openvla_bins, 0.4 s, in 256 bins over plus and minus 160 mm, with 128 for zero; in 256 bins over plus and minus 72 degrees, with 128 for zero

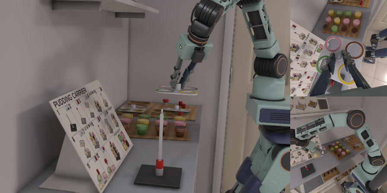R 116 -52 1172, -25 70 67, 92 -4 39, 23. Base. Camera 474, 3 -98 -20

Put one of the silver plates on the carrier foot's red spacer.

128 128 128 128 128 128 24 130 176 128
